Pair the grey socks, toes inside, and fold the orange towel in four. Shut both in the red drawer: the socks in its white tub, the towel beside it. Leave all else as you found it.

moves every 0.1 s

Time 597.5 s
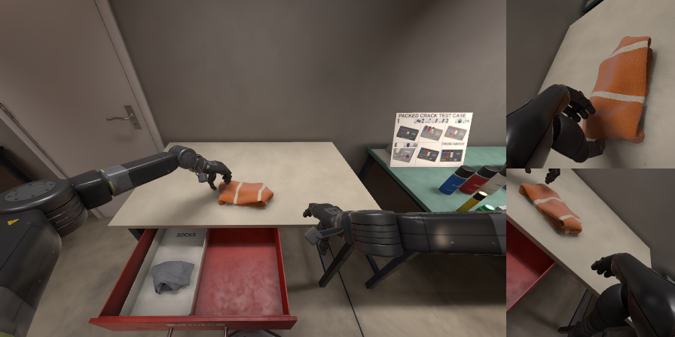C539 R546617319499600506485494599096t515487623i521606624m504607625r488607621l472605602e626550275 L466627379500600508422505438043t515482624i521425625m504425625r488424621l473422609e402566301

L501501489498482499500
L501500489499482498500
L501501488499482498500
L501501488499482499500
L501501488499482499500e497495498
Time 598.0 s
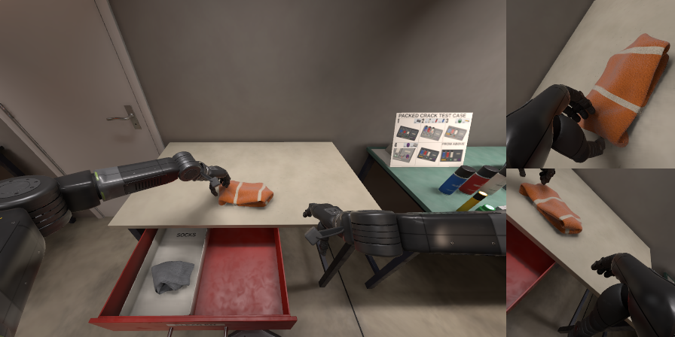C539 R546617319499600505485494599096t515487623i521606624m504607625r488607621l472605602e626550275 L467628374499600506445505417043t515482624i521425625m504425625r488424621l473422609e398562299

L500500489499482499500e498497499
L500500489499482498500e498500499
L501501489499482498500
L501501489500482498500
L501502489500483499500
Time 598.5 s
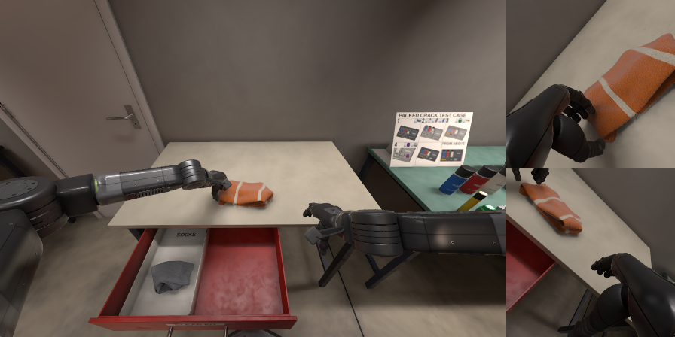C539 R546617319499600505485495599096t515487623i521606624m504607625r488607621l472605602e626550275 L467629369501600505473505404043t515482624i521425625m504425625r488424621l473422609e397563298

L501512491500487499500
L501522494500492499500
L500526496
L499520499500499500500
L499511499
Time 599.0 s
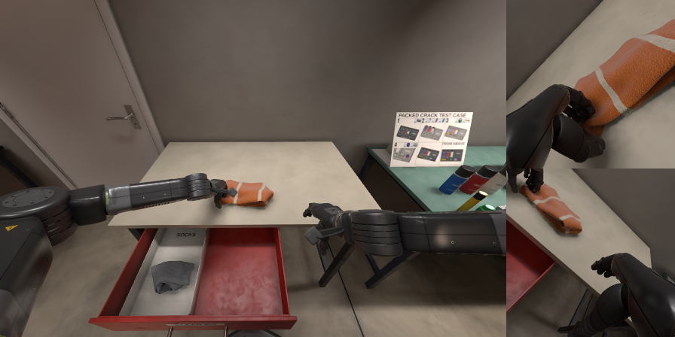C539 R546617319499600505486494599096t515487623i521606624m504607625r488607621l472605602e626550275 L468637367501600506483506402042t515482624i521425625m504425625r488424621l473422609e398569298

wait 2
Li500500501
hold
Lt500495500i500504501m500505500r500505500l500506500
L499505499i500504500
L499505500t500495500i500505500m500505500r500505500l500505500
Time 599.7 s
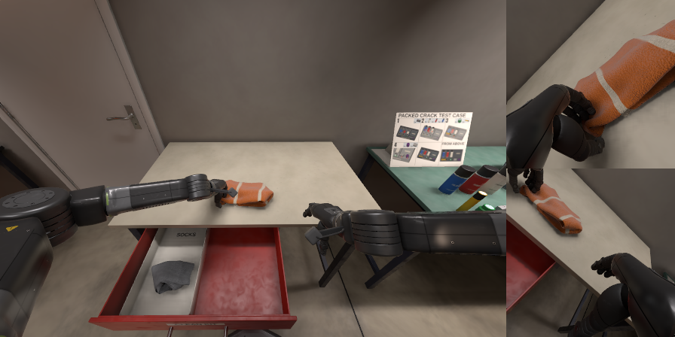C539 R546617320499600506486494599096t515487623i521606624m504607625r488607621l472605602e625550275 L468637368501600507483507402037t515479624i521426626m504428625r488428621l473427609e398569298

Lt500496500i500506500m500505500r500505500l500505500
L499505499t500496500m500505500r500505500l500505500
L499505499t500496500i500506500m500505500r500505500l500505500
L499506499t500496500i500506500m500505500r500505500l500505500
L499506499t500495500i500504500m500505500r500505500l500505500
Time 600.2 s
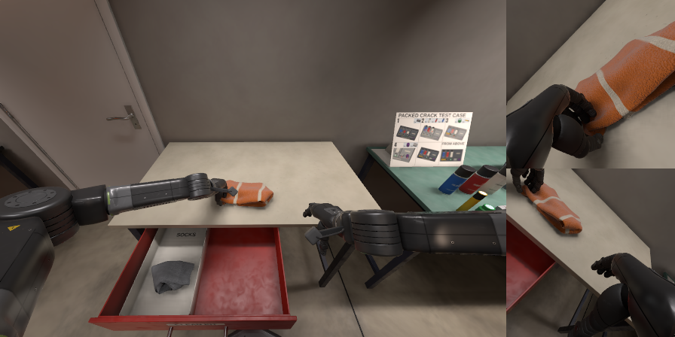C539 R546617319499600506485494599096t515487623i521606624m504607625r488607621l472605602e625550275 L468637369501600507483507402026t515473624i521431626m504434626r488435622l472434609e399569299

Lt500495500i500501500m500506500r500505500l500505500
L499506498t500495500m500506500r500505500l500505500
L499506499t500495500m500506500r500505500l500505500
Lt499495500m500507499r500505500l500505500
L499506499t499494500i500499500m500508499r500505500l500505500
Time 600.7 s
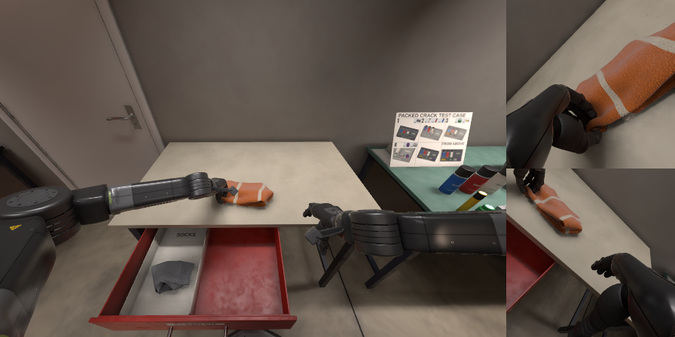C539 R546617320499600506485494599096t515487623i521606624m504607625r488607621l472605602e625550275 L468637369501600507483507402016t515467625i521433625m504440627r488443622l472442609e399570299

L499506499t500493500m500503499r500505500l500505500e503498502
L499506500t500492499r500505500l500505500
Lt502481493i500508498m501509496r500498500l500498500
Lt504467484i500517495m501514494r500498500
Lt506458475i499523492m501517493
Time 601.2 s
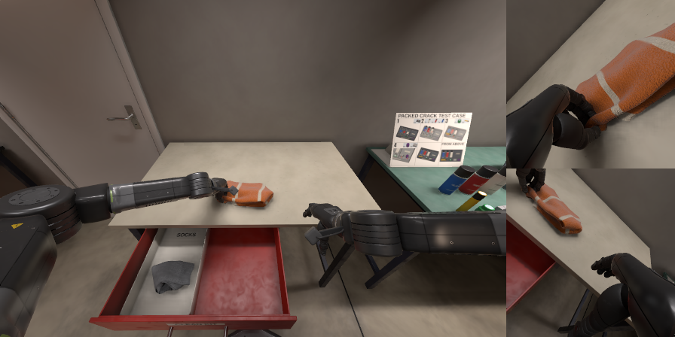C539 R546617320499600506486494599096t515487623i521606624m504607625r488607621l472605602e625551275 L468638370501600506483507402006t516460624i521437624m504442626r488446622l472445609e400569300

L499498499t505461477
L500486499i499518493
L503471499500500500500t506462477
L510457500503500500500i500518493l500501500
L516448500505500499500t506462477e504477505
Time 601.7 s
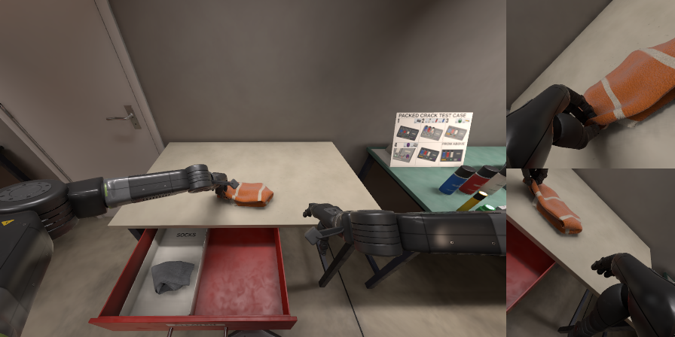C539 R546617319499600505485495599096t515487623i521606624m504607625r488607621l472605602e626550275 L470628370501600507483507402003t516458623i520439624m502442627r488446622l472444609e400565299

L521446500506500499500e505475505
L522444500507500499500i499519492m503517492e508475506
L522445500507500499500e510477506
L522445501507500499500e511478506
L521443501507500498500e511478505
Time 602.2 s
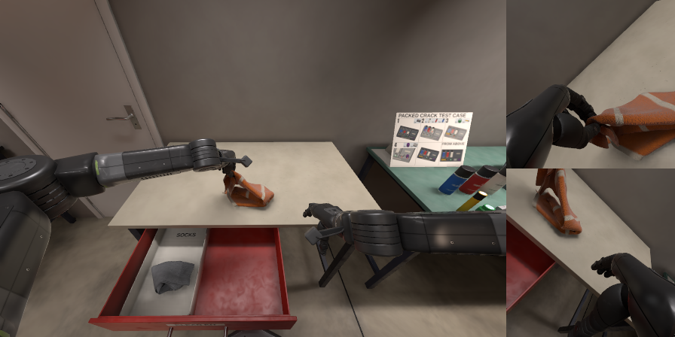C539 R546617319499600505486494599096t515487623i521606624m504607625r488607621l472605602e625550275 L480601371503598519484519403003t517457623i520438624m507441627r488446622l472444609e403553302

L520444500507500498500e511477504
L518442500507500499500e512474503
L517444500507500499500e515474503
L516444501507500499500i500520492e512475501
L516445501507500498500e514476501
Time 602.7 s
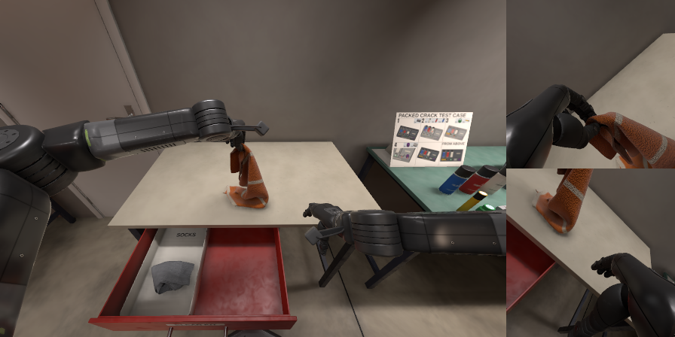C539 R546617319499600505486494599096t515487623i521606624m504607625r488607621l472605602e625550275 L490573372505595530484531406003t517457623i521438625m507441628r488446622l472444609e410540304

L515441501508500499500e515475500
L514443500508500499500e515476499
L514443500507500499500e516475498
L514443500507500498500e517474497
L514444500507500498500
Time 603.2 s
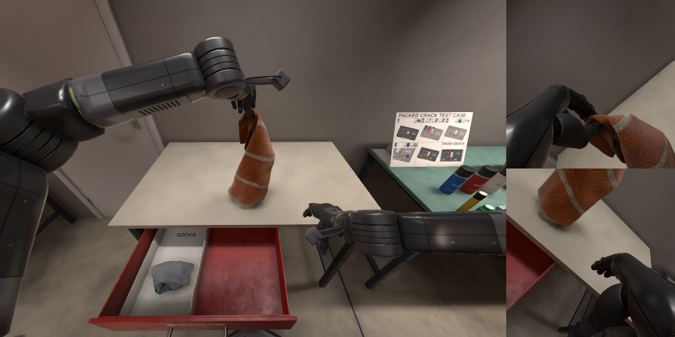C539 R546617319499600506486494599096t515487623i521606624m504607625r488607621l472605602e625550275 L498544373507591542485542411003t518457623i522438625m507441628r488446622l472444609e418527303

L513450500507500499500
L510458500506500499500
L506473499504500499500
L502486499
hold
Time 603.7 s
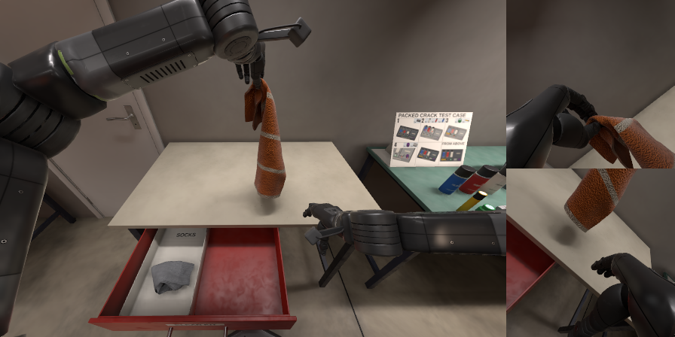C539 R546617319499600505486494599096t515487623i521606624m504607625r488607621l472605602e625550275 L503527374508587549486550414003t518456623i522437625m508440628r488446622l472444609e424521302

hold
hold
hold
hold
hold
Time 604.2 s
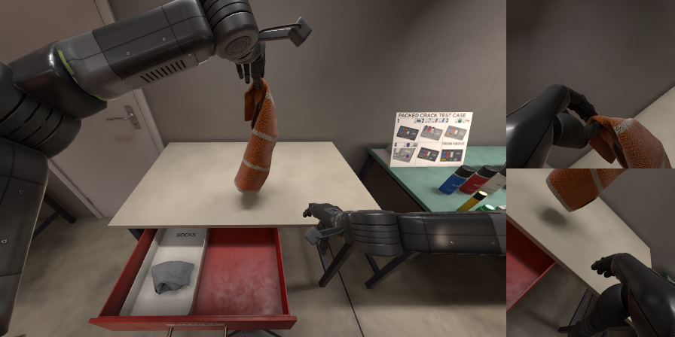C539 R546617319499600505485494599096t515487623i521606624m504607625r488607621l472605602e625550275 L503527374508587549486550414003t518456623i522437625m508440628r488446622l472444609e424521302

hold
hold
hold
hold
hold
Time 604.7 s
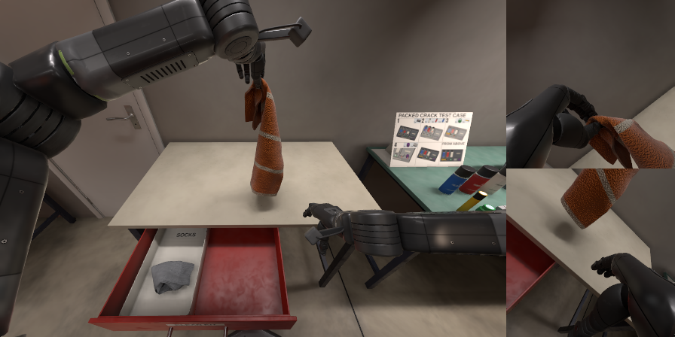C539 R546617319499600505485494599096t515487623i521606624m504607625r488607621l472605602e625550275 L503527374508587549486550414003t518456623i522437625m508440628r488446622l472444609e424521302

hold
hold
hold
hold
hold
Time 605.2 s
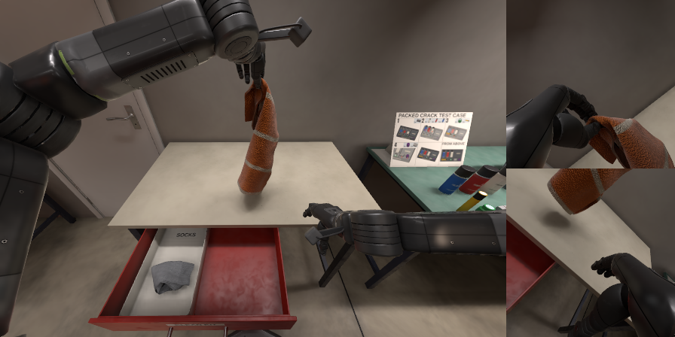C539 R546617319499600505486494599096t515487623i521606624m504607625r488607621l472605602e625550275 L503527374508587549486550414003t518456623i522437625m508440628r488446622l472444609e424521302

hold
hold
hold
hold
Rt500504501i500492501m500496500r500496500l500497502 L489507498499500500500
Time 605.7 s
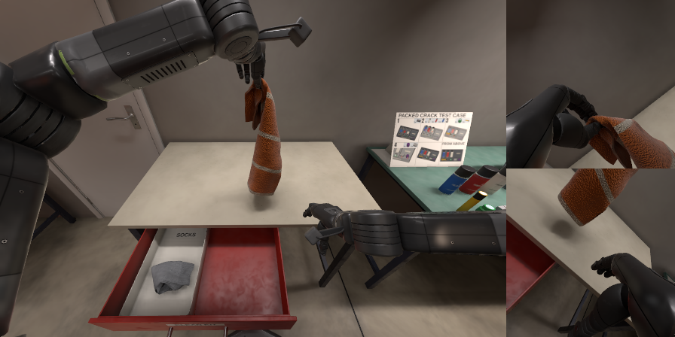C539 R546617319499600505486494599096t515487623i521606624m504607625r488607621l472605602e625550275 L503527374508587549486550414003t518456623i522437625m508440628r488446622l472444609e424521302

Rt500509501i500486501m500490500r500490500l500493504 L479517499498500500500
Rt500512501i501485501m500488500r500488500l500492504 L468528499496500501500e471513496
Rt500514500i501487500m500488500r500488500l500491504 L462533499495500501500
Rt500513500i500487500m500488500r500488500l500492503 L457535499494499501500
R498499500t500513500i500489500m500488500r500488500l500492503 L455534499494499500500
